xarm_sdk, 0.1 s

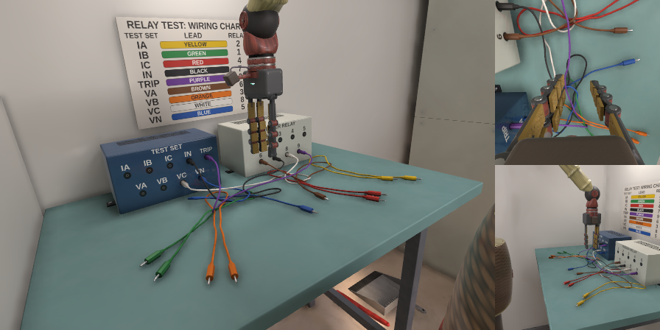R 634 -85 133, 0 1 -100, -100 8 0, 42. Base. Camera 138 338 309, 76 -56 -32, -61 -79 -7
arm.set_servo_cartesian([633.9, -84.8, 132.8, -179.9, 0.5, -94.6])
arm.set_gripper_position(268)
base.move(0.0, 0.0, 0.0)

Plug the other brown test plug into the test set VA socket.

arm.set_servo_cartesian([613.8, -101.8, 123.2, -179.9, 0.4, -115.1])
